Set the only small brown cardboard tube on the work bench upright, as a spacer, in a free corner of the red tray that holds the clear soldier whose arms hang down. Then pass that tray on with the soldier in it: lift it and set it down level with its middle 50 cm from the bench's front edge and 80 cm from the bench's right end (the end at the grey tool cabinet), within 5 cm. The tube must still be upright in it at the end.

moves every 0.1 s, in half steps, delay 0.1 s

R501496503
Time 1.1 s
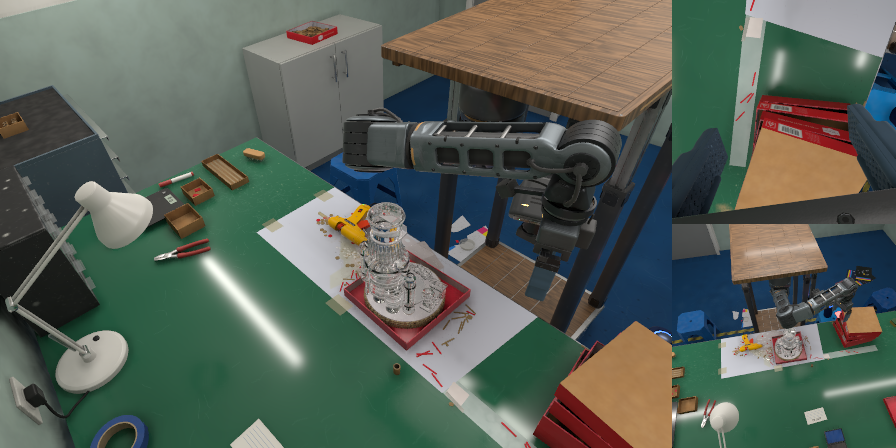C542 R572645370496600499547502588094e505607424

R501494503
R501488503e500492500
R501478503e500480500
R501468503e500470500
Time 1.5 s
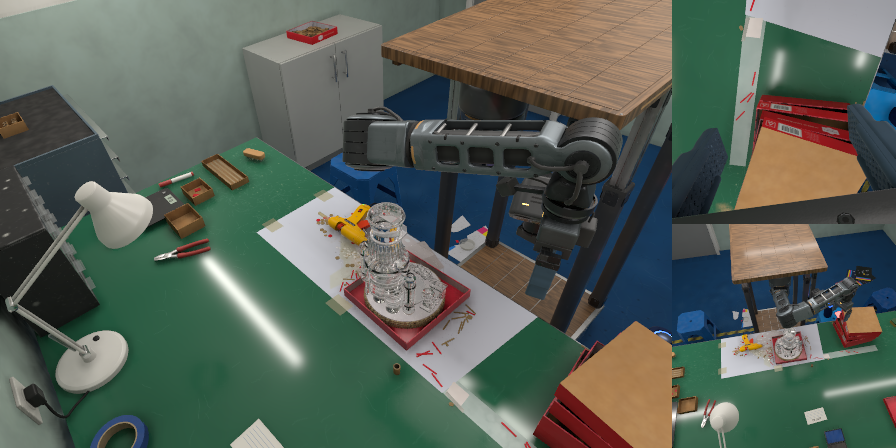C542 R572643370496600499547502588094e505605424

R501460503e500464500
R502452501e500460500
R502446501e503456499
R501452503e500458500
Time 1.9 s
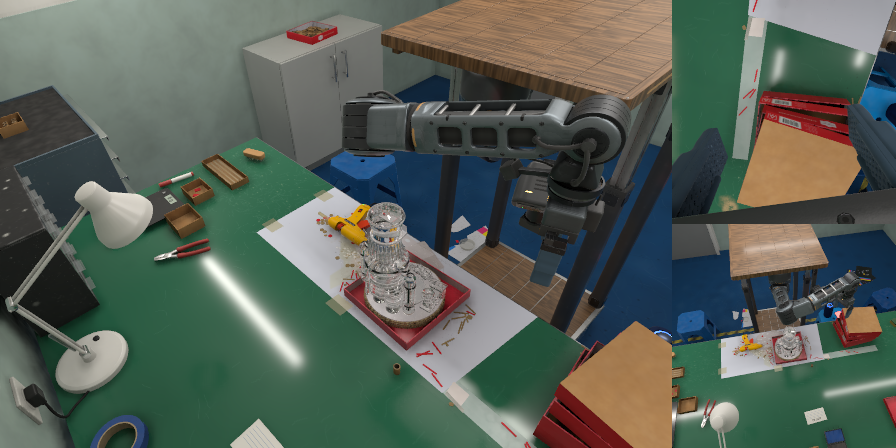C542 R572634370496600499547502588094e506597424

R501454503e500458500
R501454503e500460500
R501456503e500462500
R501460503e498464499
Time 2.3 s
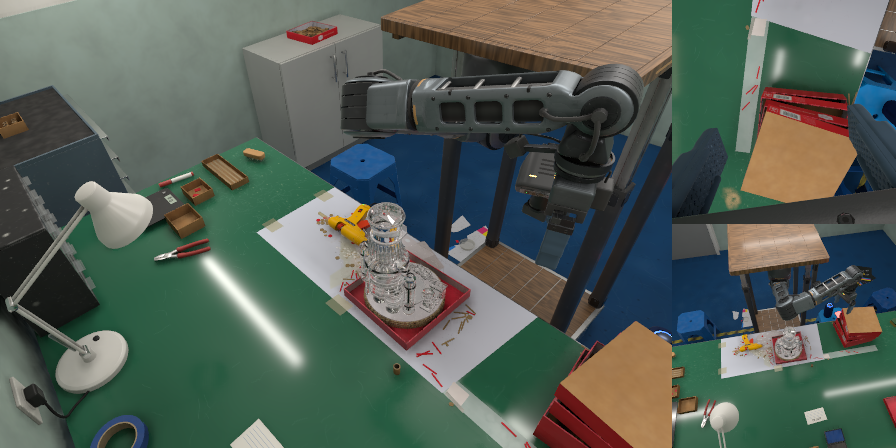C542 R572625370496600499547502588094e506588424

R501458503e498460499
R501454503e500456500
R501454503e500458500
R501454503e500458500
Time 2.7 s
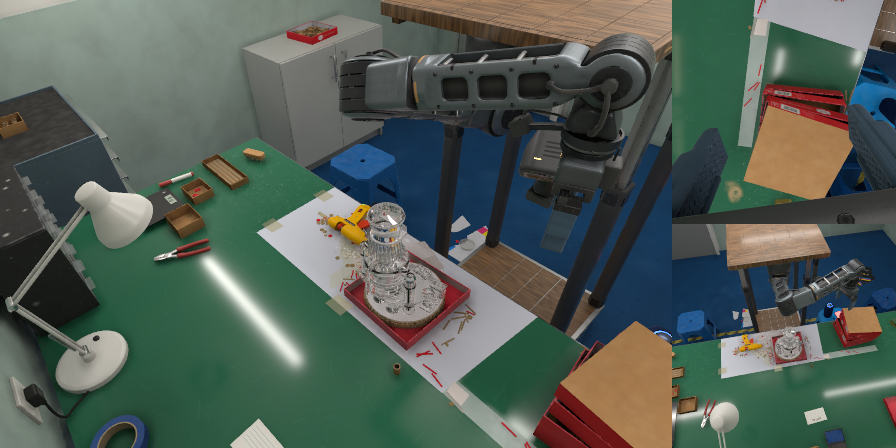C542 R572616370496600500547502588094e505579424

R501452503e500458500
R501454503e500458500
R501456503e500460500
R501458503e500460500
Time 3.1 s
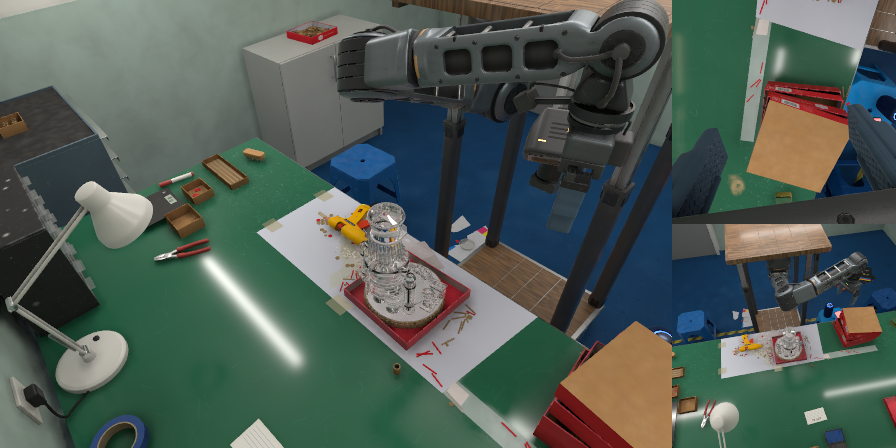C542 R572608370496600500547502588094e506572424

R501460503e498462499
R501456503e498458499
R501452503e500456500
R501452503e500456500
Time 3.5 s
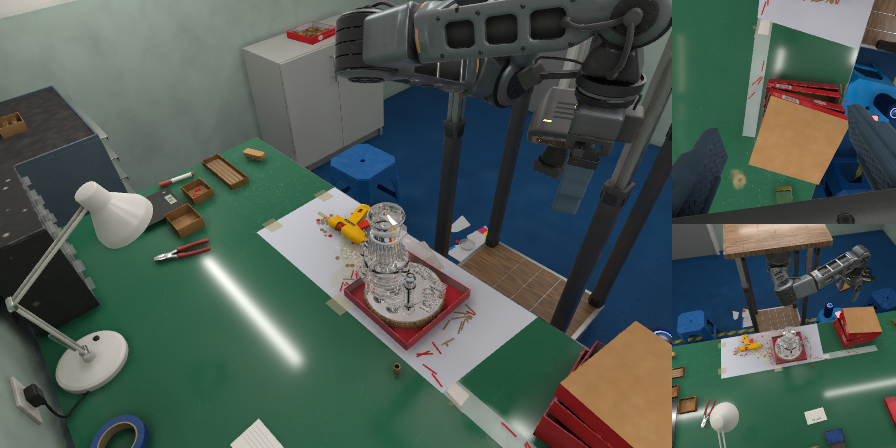C542 R572598370496600499547502588094e505561424

R501452503e500456500
R501454503e500456500
R503454504e500458500
R501458503e500460500
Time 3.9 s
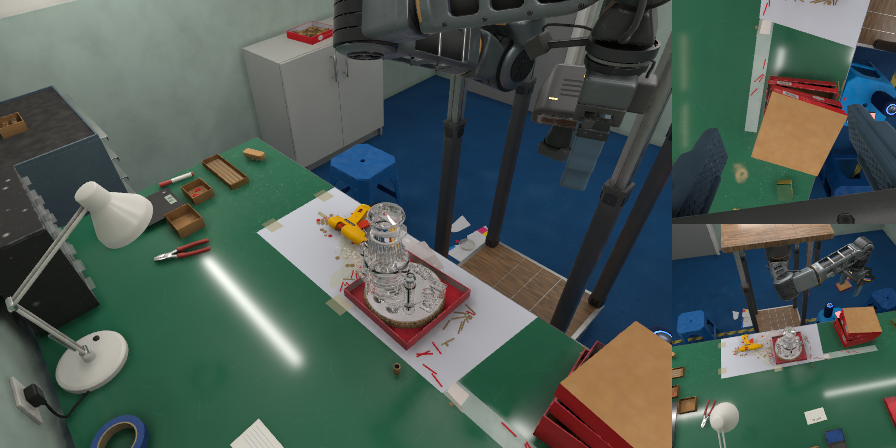C542 R572588370496600499547502588094e505552424

R501464503e498464499
R501474503e496472498
R501484503e498484499
hold
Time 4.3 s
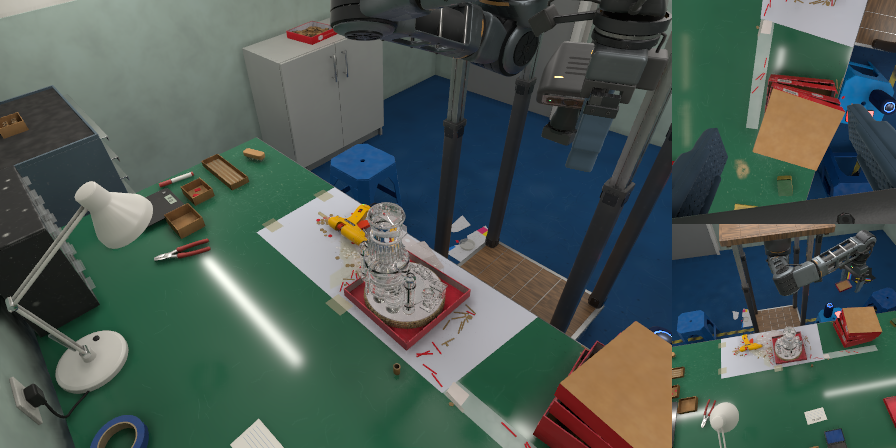C542 R572583370496600499547502588094e505545424

hold
hold
hold
R502492508500494496460
R500488516500486491460
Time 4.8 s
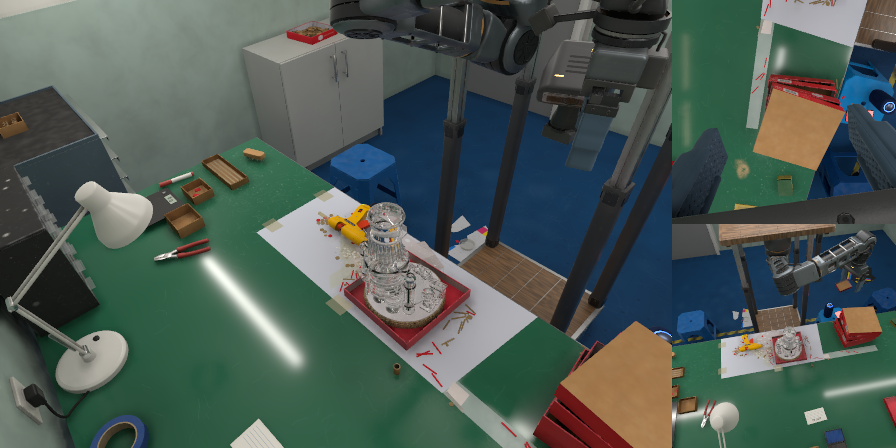C542 R572583370496600500547502588094e505546424

R493488526499478486460
R484488534495470479460
R468492542491460479460
R453498545486456479464e437552571
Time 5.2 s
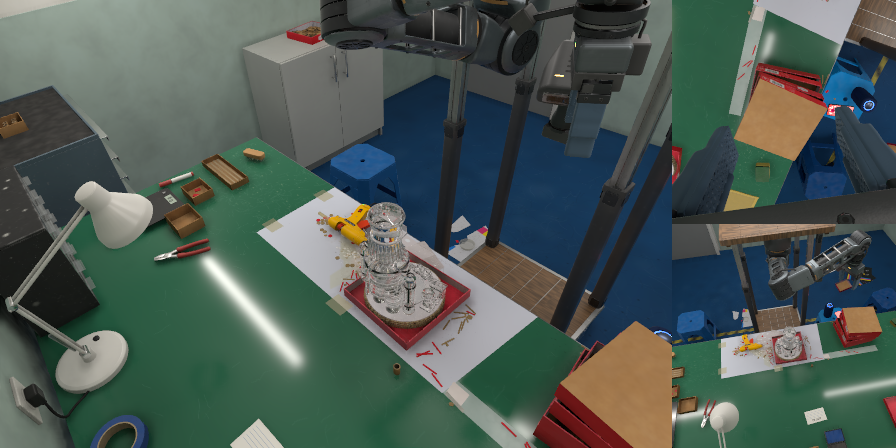C542 R569581376509600498530500595067e496555431

R442506546481456481500e435550592
R434510547474456484500e438570594
R429518544471458487500
R427522538465462488500
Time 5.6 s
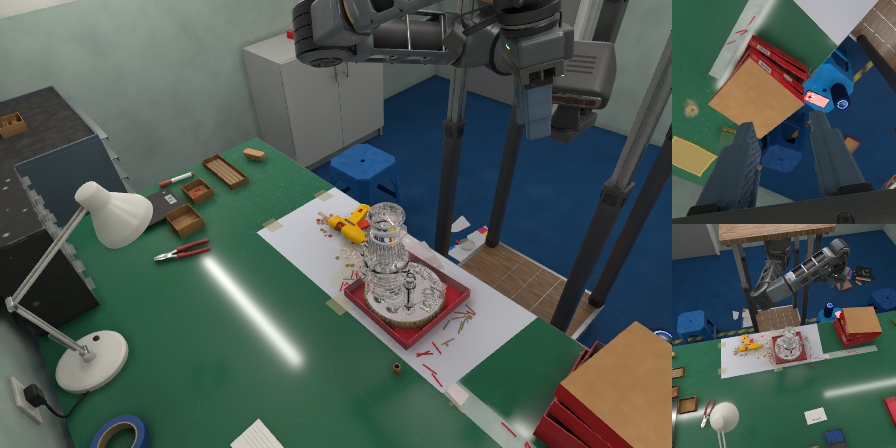C542 R556583385524596487498514599036e483571450

R425528535462466491500
R424532532459470492500
R425538526455476494500e494640596
R429542519453480495500e510644596
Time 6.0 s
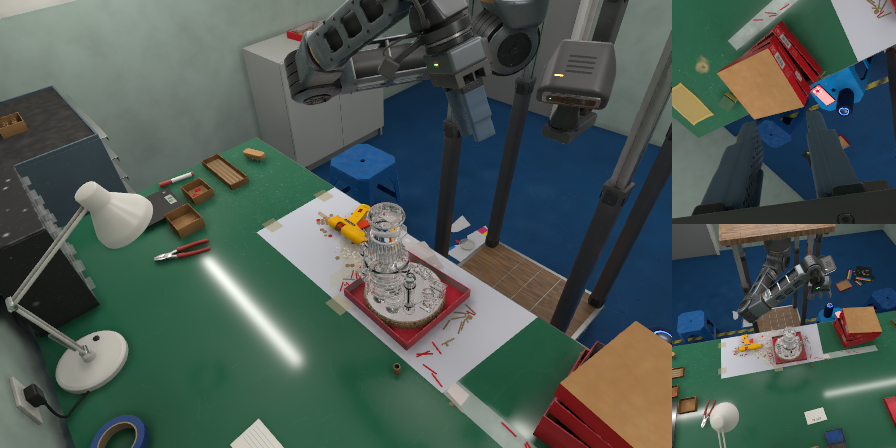C542 R540590392537587467478542588036e478600470

R436544514454486496500
R444544507456492497500e543646559
R450552500455498499500e565658544
R454564493450504500500e589666541
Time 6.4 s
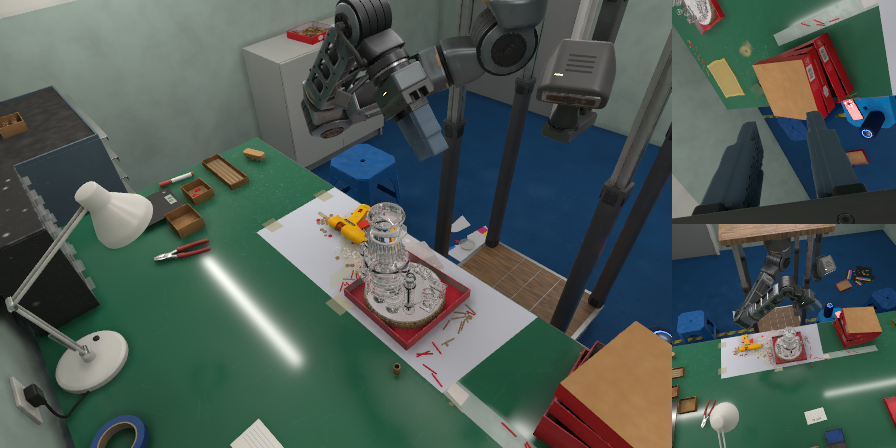C542 R526600394543570443473570566036e487632483

R461576484453512502500
R475586475459520505500
R487594468467526507500
R498600465479530509500
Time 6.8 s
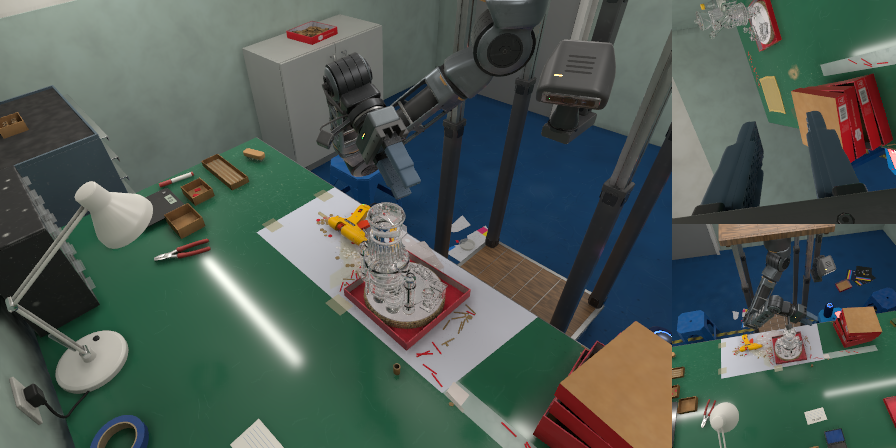C542 R519615390537551422476586545036e506657488

R507604465489532512500
R513606466500534516500
R517606468511532517500
R519606474519530519500
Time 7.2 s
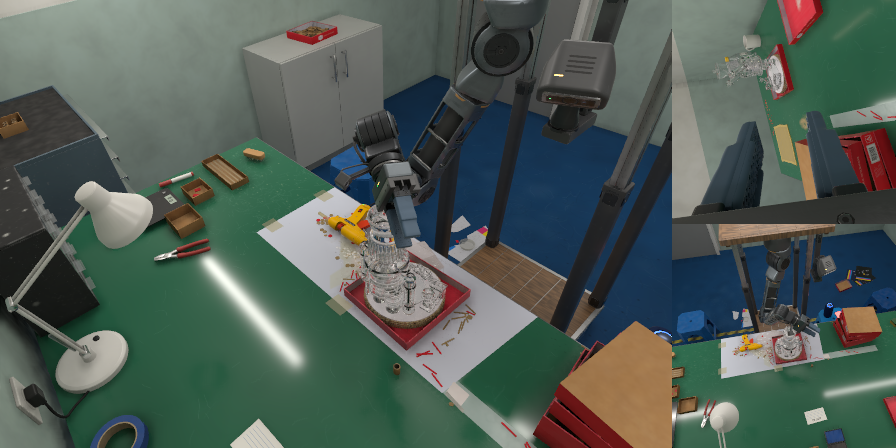C542 R520640382510545411479588542036e548683483

R516608479525528520500
R513608484531524523500
R507610490535522523500
R505612496540520526500
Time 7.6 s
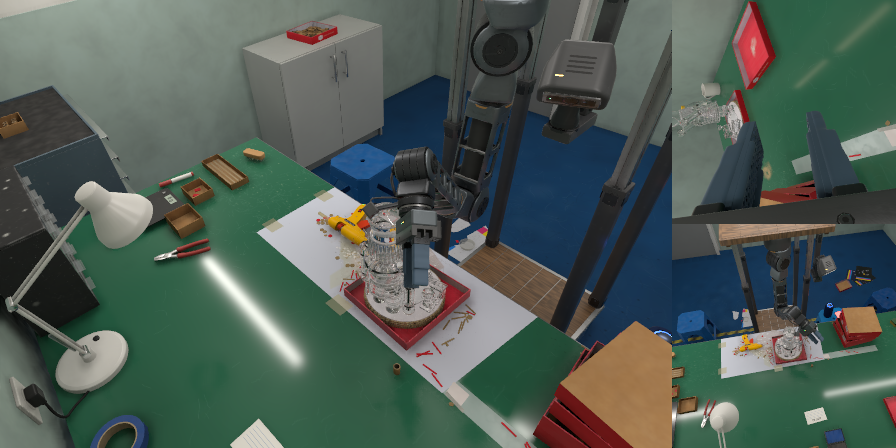C542 R523663377486560421476575562036e580687471

R502614501544516528500e591490483
R496612507546512529500e565492494
R489610512546510529500
R483606516545508531500
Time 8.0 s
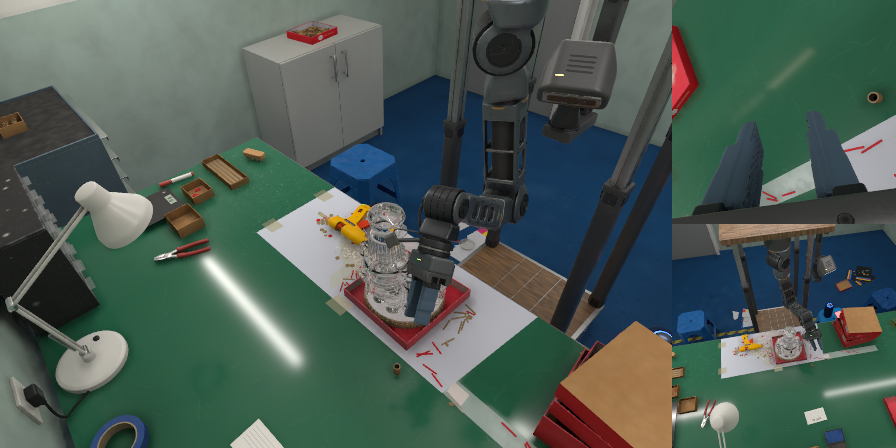C542 R523687377465576446471547584036e594685469

R479600518543506530500e505500507
R480588521540504526500e497502505
R480574521535502523500e488502505
R482554517526500519500e486502504
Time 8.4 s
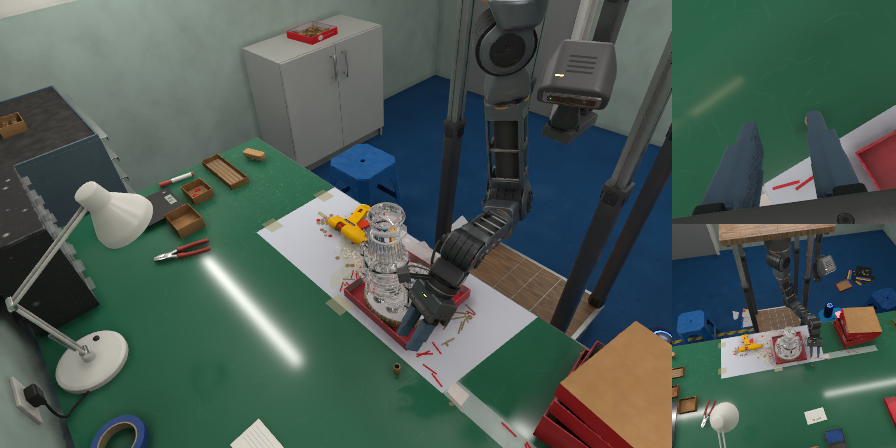C542 R518708381448580471468513594036e594685471

R487534511518500512500e488502501
R494514506e493502501
R498502504
hold
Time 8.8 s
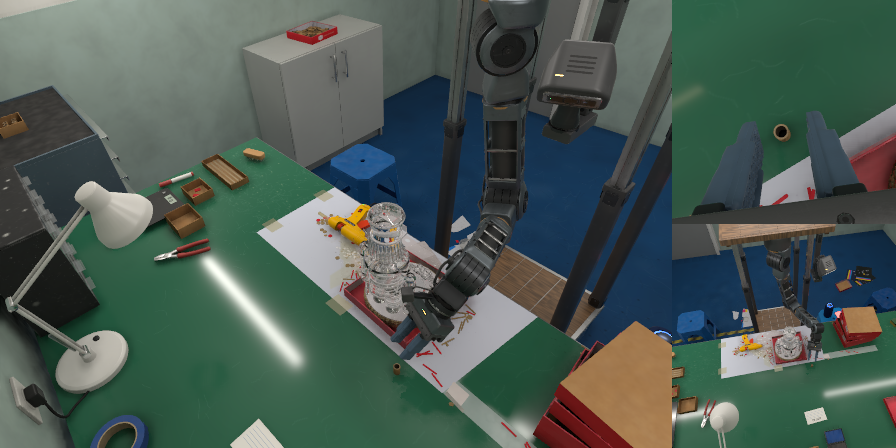C542 R516715382442579480468500595036e593686471

hold
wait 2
R501494503
hold
R503494504
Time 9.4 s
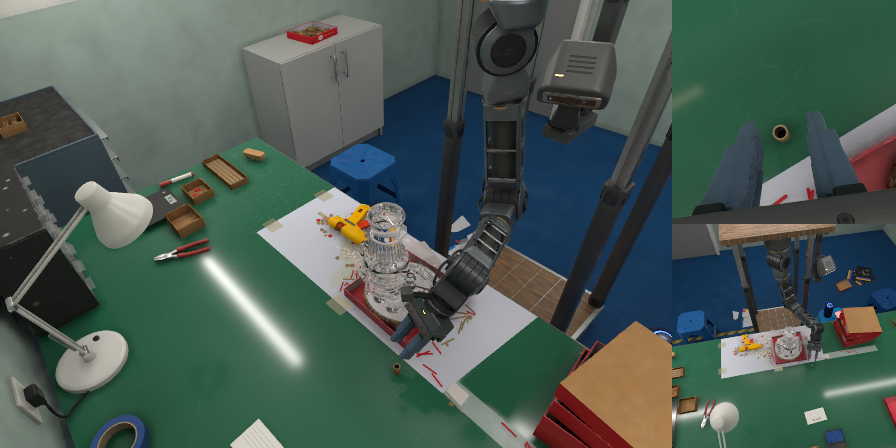C542 R516715382442579480468500595036e593686471

hold
hold
hold
hold
Re483502507
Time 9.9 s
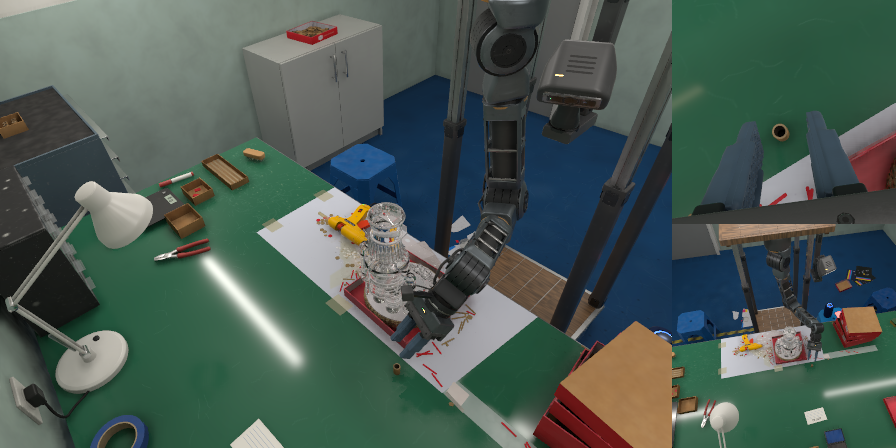C542 R516715383442579480468500595036e593686471

hold
hold
hold
hold
R497508496
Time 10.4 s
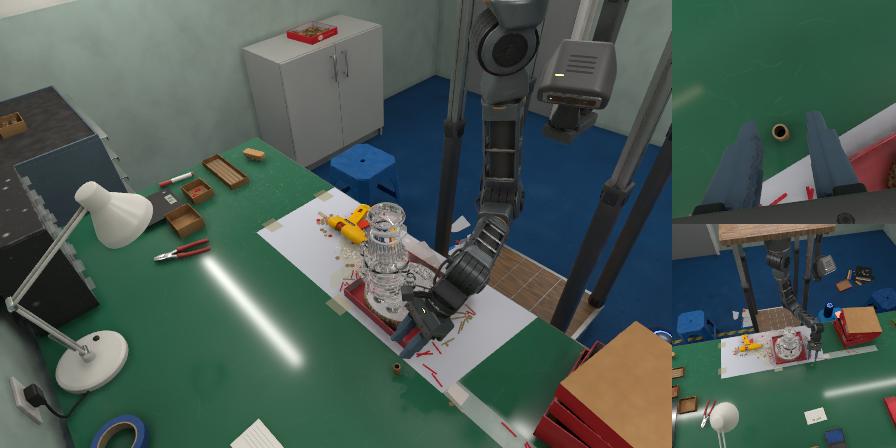C542 R516715383442579480468500595036e591686472

R495522493
R493536492
R494544490
R491540491
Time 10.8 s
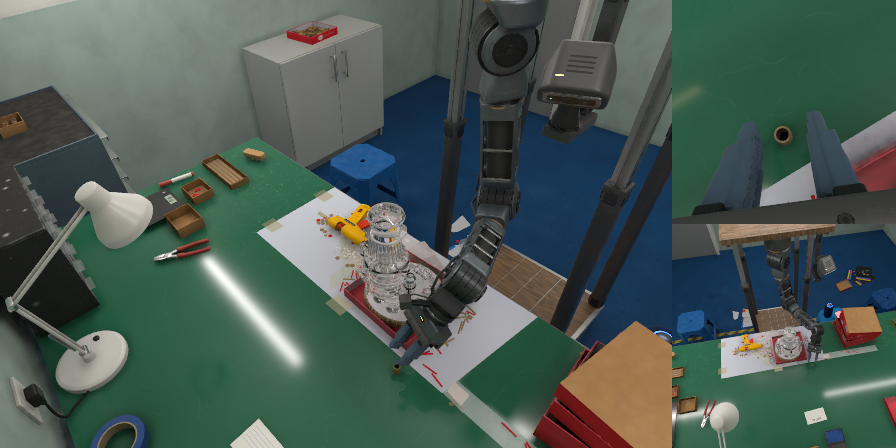C542 R515722380442579480468500595036e588686472

R489530492501500503500
R487522495
R488516498500500500500
R493508501
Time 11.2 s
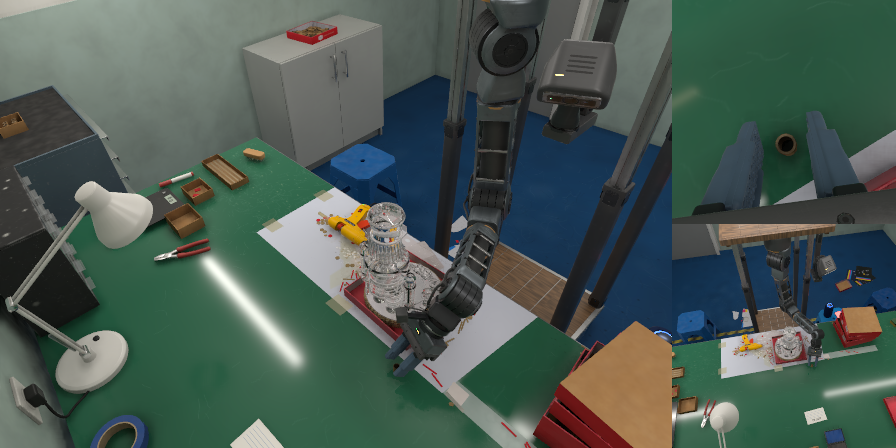C542 R512728379441578481468499595036e583687472

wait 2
R502496501
R502496501500500500478
R502498501
R504500502498502499500
hold
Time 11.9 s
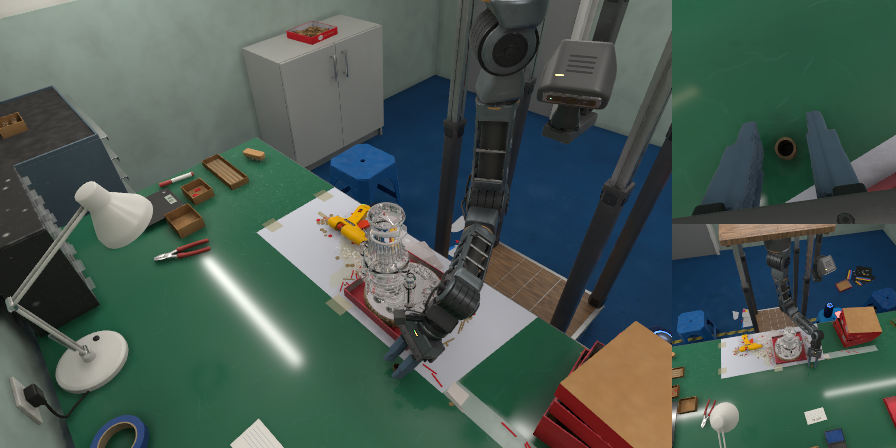C542 R512729379441579481468500595036e582687472

hold
hold
hold
hold
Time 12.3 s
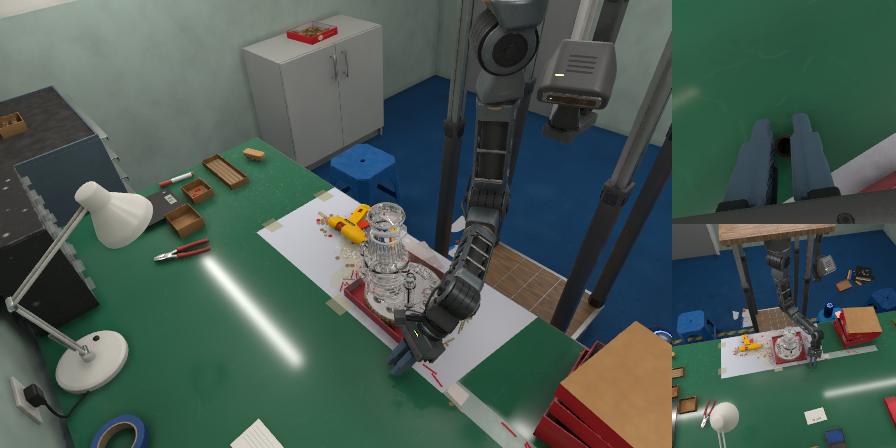C542 R512729379441579481469500595015e582687472

R502494501
R502478501
R502458501500498500500
R511442506
R526438514500502500500
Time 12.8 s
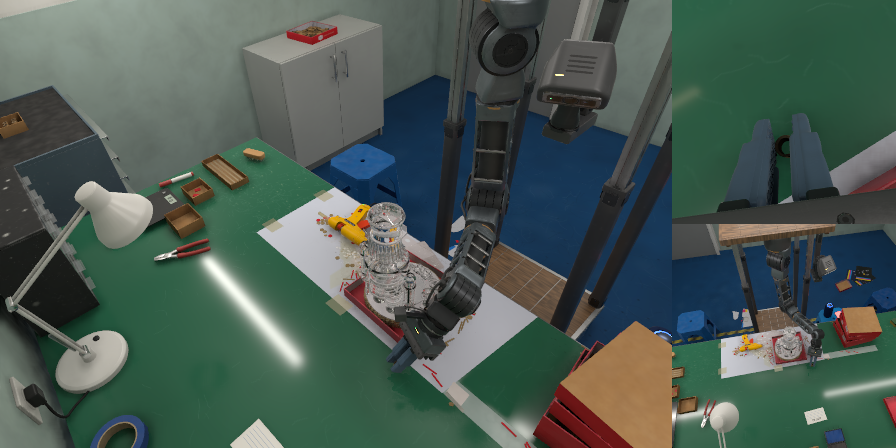C542 R513723379442579480468500595015e583687472

R555456529500506500500e589492500
R580478545500510500500
R597490556500514500500
R600494560499514502500
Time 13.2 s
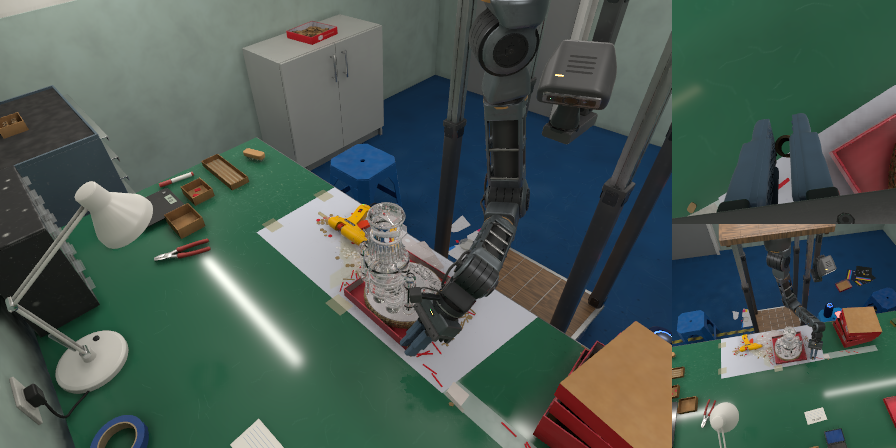C542 R525716386441579483473501596015e605683474

R600498560499514502500e617458540
R600498558500514500500e606454543
R600496558500514500500e593452547
R600496560500514500500e584450551
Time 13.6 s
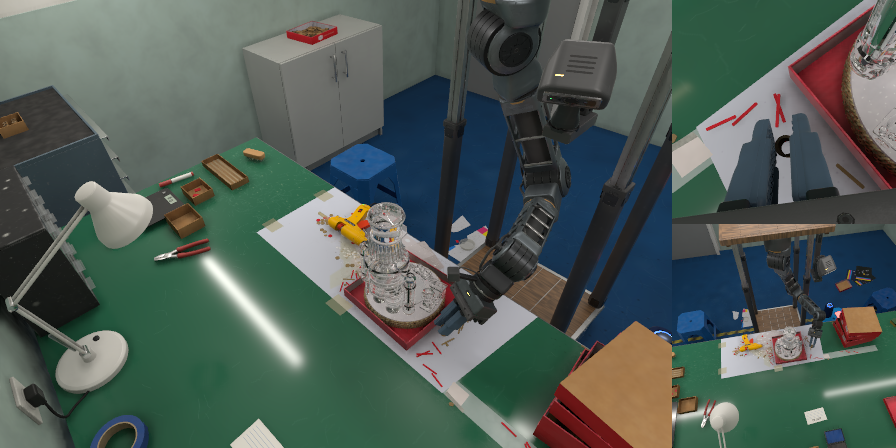C542 R546716398440579489483501599015e628674484

R599496562500514500500e576448554
R591496562500514500500e566446555
R558498578502516501500
R519500592500518500500
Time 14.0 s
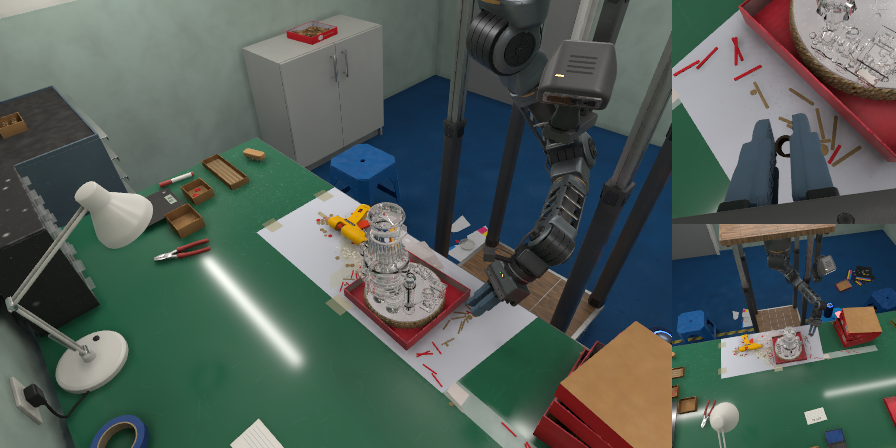C542 R564715410439579494491501600015e640666493

R474502591500518500500
R447502578500514500500e502492522
R447502558501510498500
R463500539501506498500
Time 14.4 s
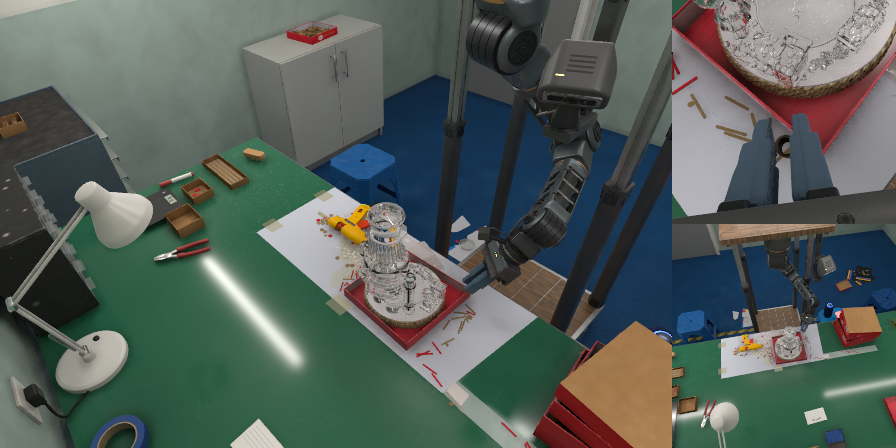C542 R559716429439579502504501600015e643660503

R481498519502504501500
hold
hold
hold
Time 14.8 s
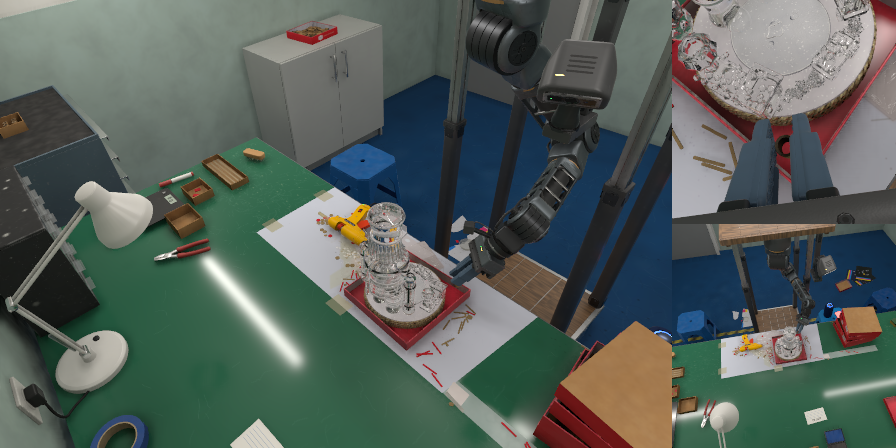C542 R556716433439579504506500600015e643661503

R498510504
R494524506
R494532506
R496534507498502499500
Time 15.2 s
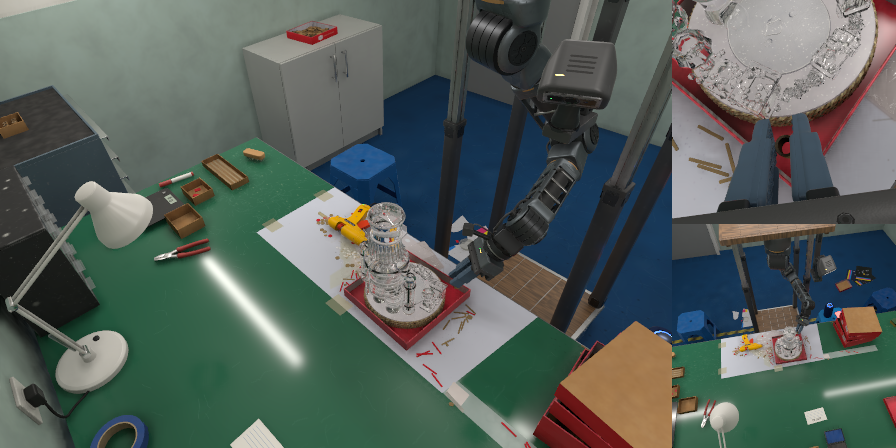C542 R555720433438579504506500600015e642662503

R498534504
R499532502
R501524503e500502496
R501516503500500500506
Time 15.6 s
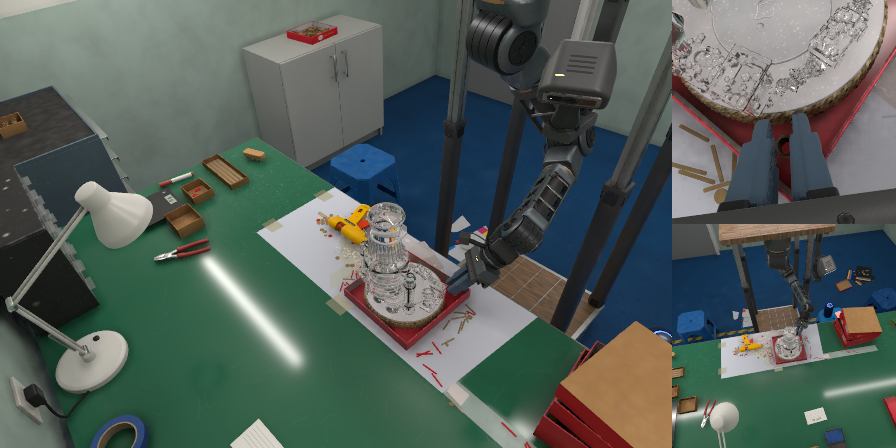C542 R554728434439579504507500600015e640663503

hold
R501504503
hold
hold
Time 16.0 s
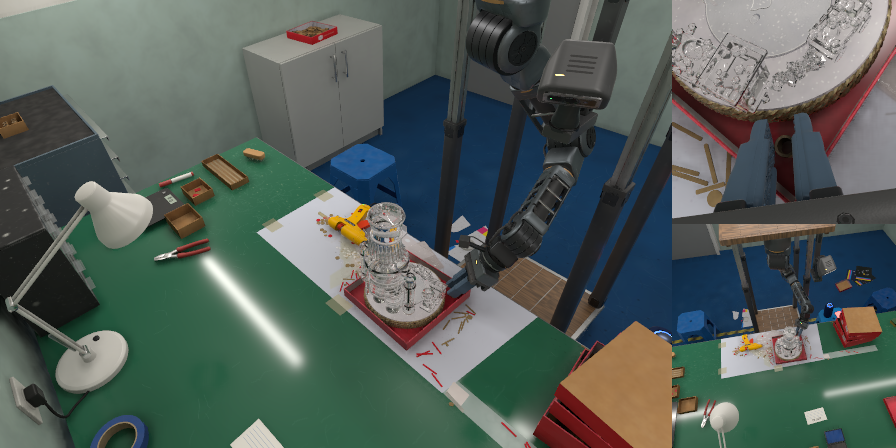C542 R555729434439579504507500600021e641663502

hold
R503480499
R507460499
R520442501500500504500
